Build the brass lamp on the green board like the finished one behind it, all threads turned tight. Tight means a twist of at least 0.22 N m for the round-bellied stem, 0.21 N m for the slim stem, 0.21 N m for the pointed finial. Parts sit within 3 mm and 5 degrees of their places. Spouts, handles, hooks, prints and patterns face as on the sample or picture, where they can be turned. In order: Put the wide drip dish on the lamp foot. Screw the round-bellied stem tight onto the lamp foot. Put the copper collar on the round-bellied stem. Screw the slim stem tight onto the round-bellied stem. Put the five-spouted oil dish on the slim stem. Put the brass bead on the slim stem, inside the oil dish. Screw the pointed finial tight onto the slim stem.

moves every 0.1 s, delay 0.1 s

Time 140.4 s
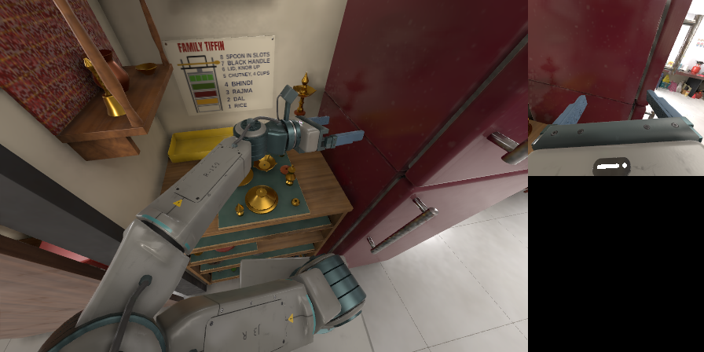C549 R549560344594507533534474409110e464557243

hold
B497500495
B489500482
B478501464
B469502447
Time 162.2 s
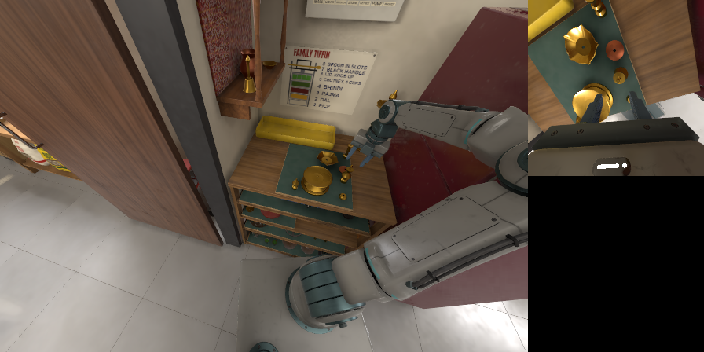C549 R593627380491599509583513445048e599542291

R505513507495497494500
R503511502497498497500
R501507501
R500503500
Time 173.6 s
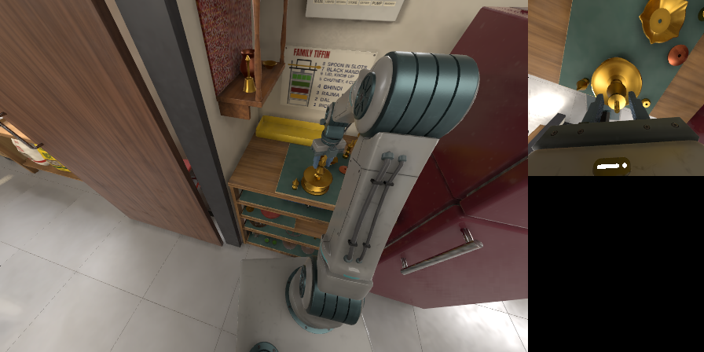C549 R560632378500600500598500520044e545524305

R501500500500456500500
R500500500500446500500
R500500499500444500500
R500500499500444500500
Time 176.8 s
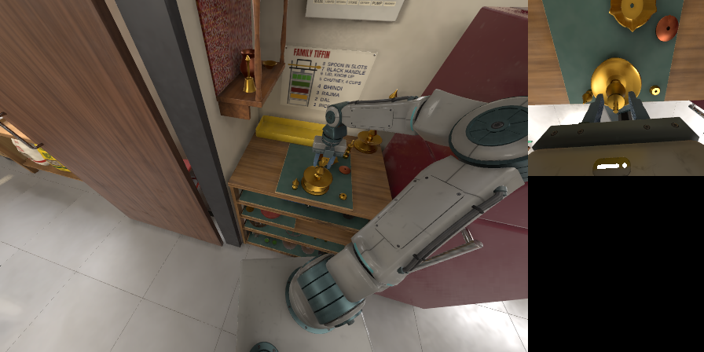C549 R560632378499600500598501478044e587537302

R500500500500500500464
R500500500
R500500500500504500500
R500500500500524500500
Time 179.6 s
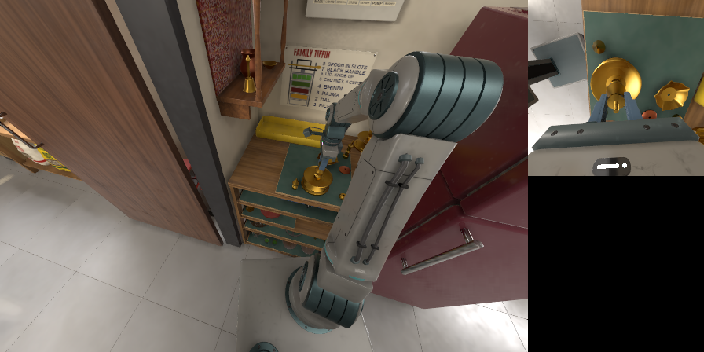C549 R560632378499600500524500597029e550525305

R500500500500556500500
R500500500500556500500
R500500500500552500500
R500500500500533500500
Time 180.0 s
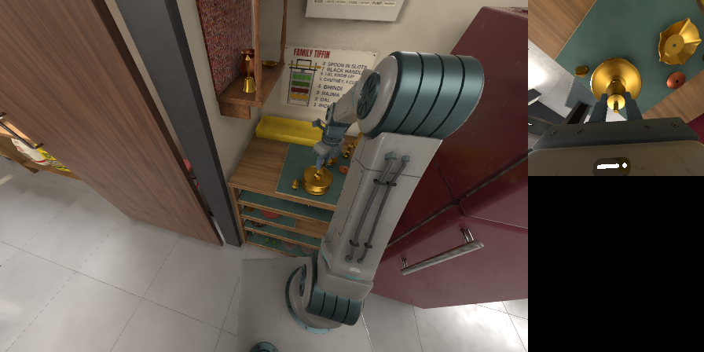C549 R560632378500600500588500547029e546524305

R500500500500512500500
hold
hold
R500500500500500500515
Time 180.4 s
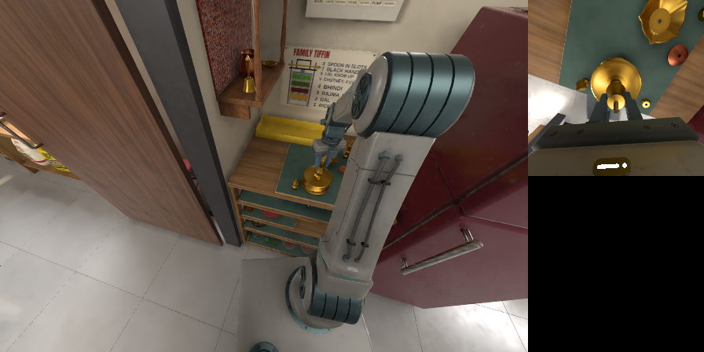C549 R560632378500600500598500520029e544524306

hold
hold
hold
R500500499500487500500
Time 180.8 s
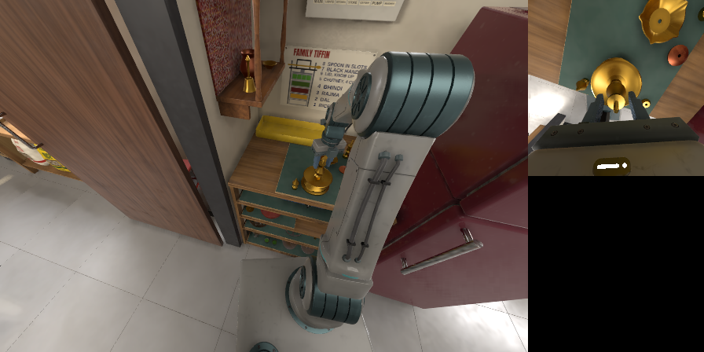C549 R560632378500600500598500520044e544524306

R500500499500465500500e508500498
R500500500500450500500
R500500500500445500500
R500500500500444500500
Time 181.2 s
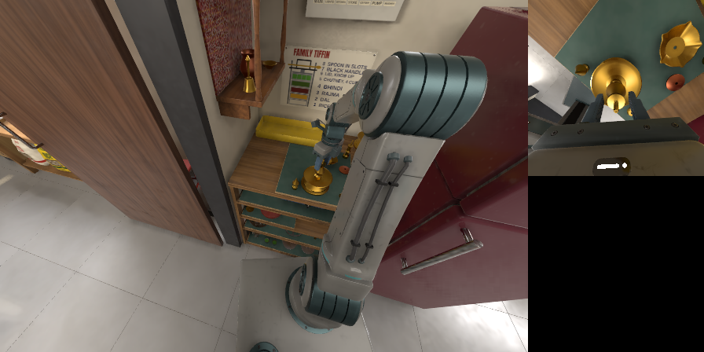C549 R560632378500600500574500567044e547524305

R500500500500444500500
R501500500500444500500
R500500500500444500500e511501498
R500500500500444500500
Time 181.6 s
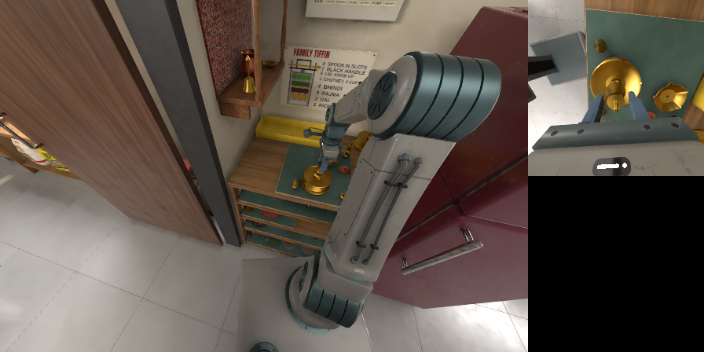C549 R560632378500600500499500600044e550525305

R501500500500444500500
R500500500500444500500
R500500500499444500500
R500500499499444500500e512502499
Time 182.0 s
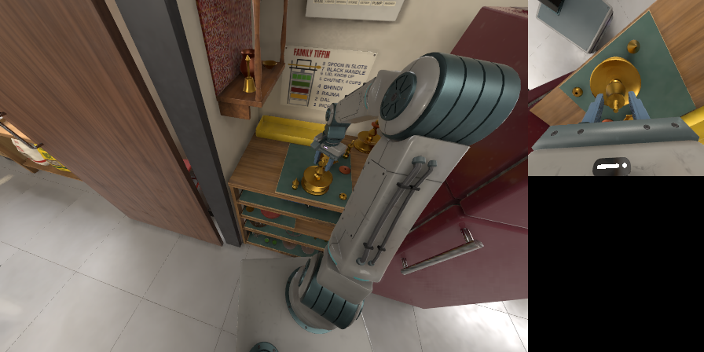C549 R560632378499600500425500566044e554525304

R500500500500444500500
R500500500500444500500
R500500500500444500500
R501500500500444500500e514503498
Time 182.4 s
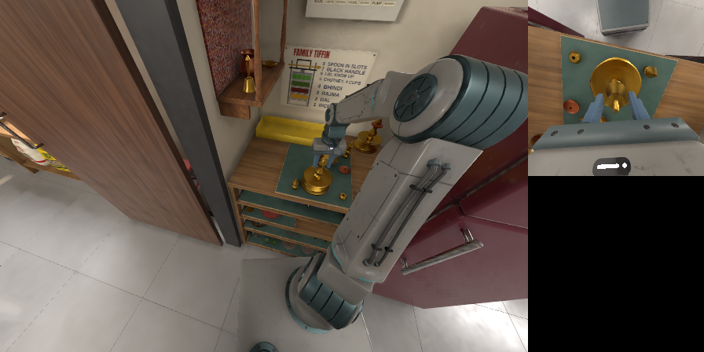C549 R560632378500600499401500489044e559526303

R501500500500444500500
R500500500500444500500
R499500500500444500500
R500500500500444500500e518505498
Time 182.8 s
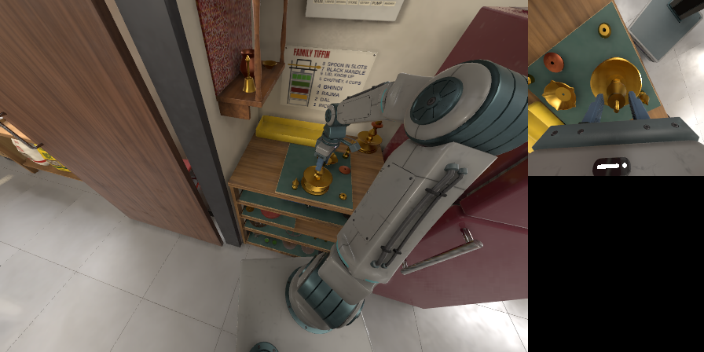C549 R560632378500600500442499418044e565527303

R501500500500444500500
R501500500500444500500
R499500500500444500500
R499500500500444500500
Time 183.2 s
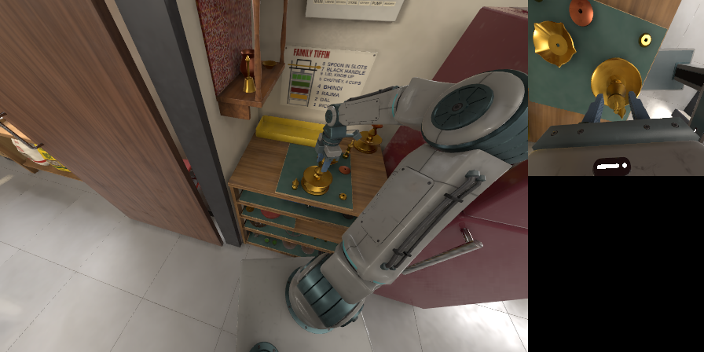C549 R560632378500600500522500402044e572530302

R500500500500444500500e524512499
R500500500500444500500
R500500500500445500500
R500500500500457500500
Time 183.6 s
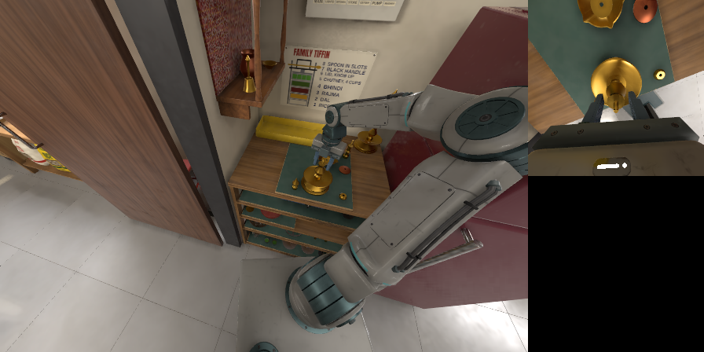C549 R560632378499600500587500451044e582534302

R500500501500479500500
hold
hold
R500500499500500500460
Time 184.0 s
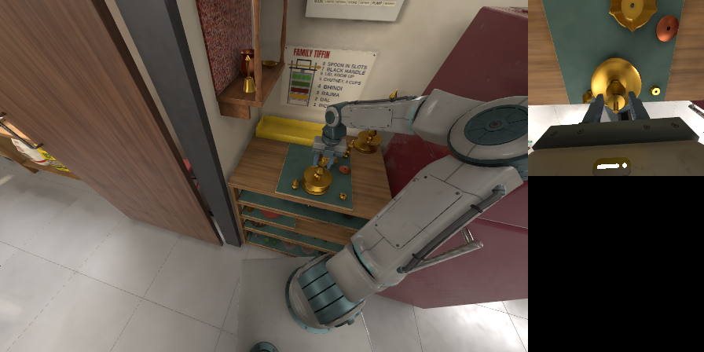C549 R560632378499600500598501478044e587537302

R500500499500500500460
R500500500500500500470
hold
R500500500500513500500
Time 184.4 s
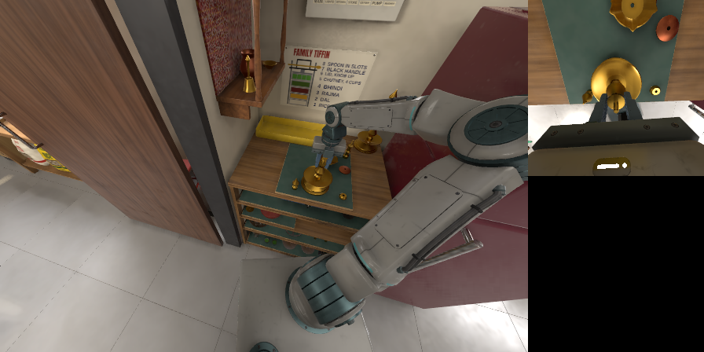C549 R560632378499600500598501478029e586537302

R500500500500535500500
R500500500500550500500
R500500500500555500500
R500500500500556500500e480490500
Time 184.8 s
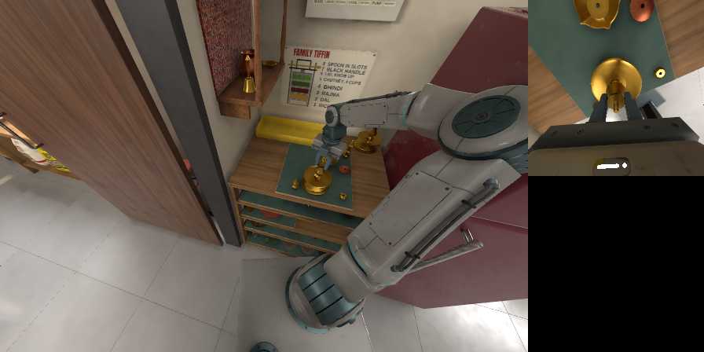C549 R560632378499600500572500431029e581534302

R500500500500556500500
R500500500500556500500
R499500500500556500500
R499500500500556499500
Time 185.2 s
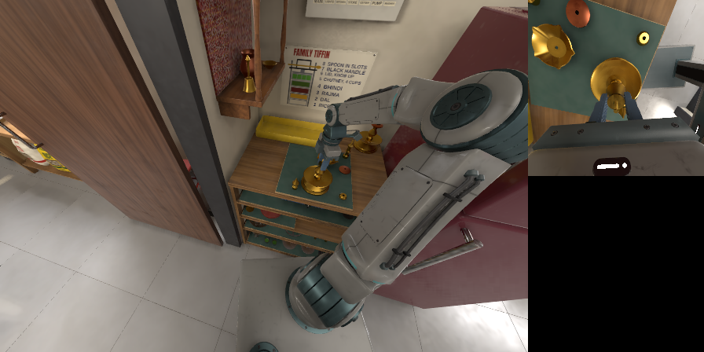C549 R560632378499600499497499400029e572530302

R499500500500556499500
R499500500500556500500
R499500500500556500500
R499500501500556500500e489497502
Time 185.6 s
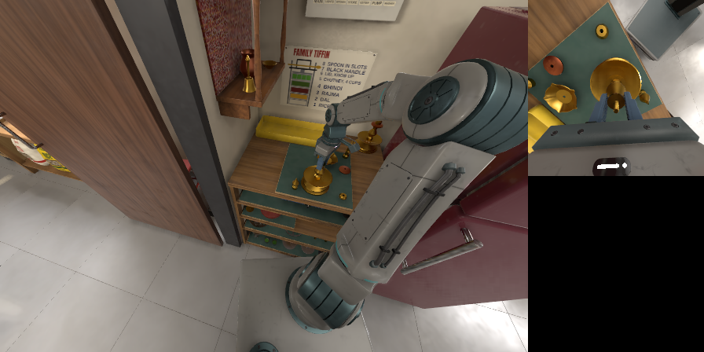C549 R560632378499600499424499436029e564527303

R500500501500556500500
R500500501500556499500
R500500501500556499500
R500500501500556499500
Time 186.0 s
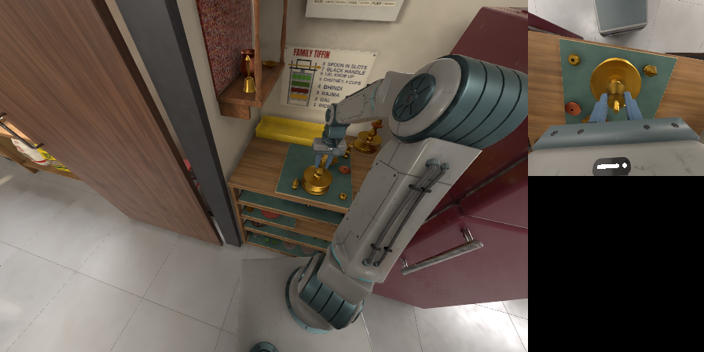C549 R560632378499600499401499514029e558526304

R500500501500556499500
R500500501500556499500
R501500500500556499500
R501500500500556499500e494499501
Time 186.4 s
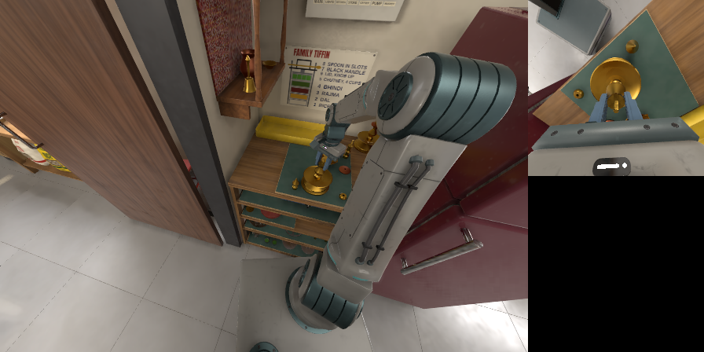C549 R560632378499600500444500583029e553525304

R501500500500556499500
R501500500500556500500
R500500500500556500500
R500500500500556500500
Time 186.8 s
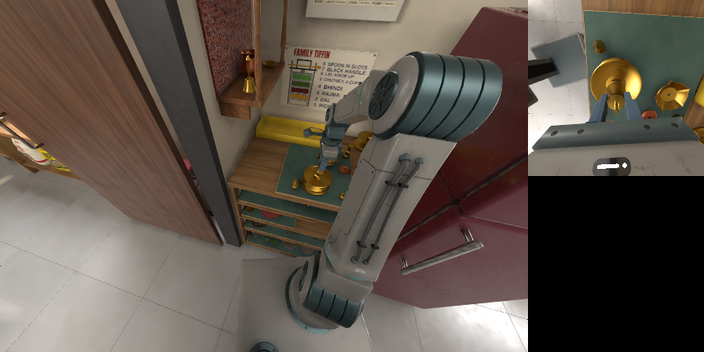C549 R560632378500600500524500597029e550525305

R500500500500556500500
R500500500500556500500
R500500500500556500500
R500500500500544500500
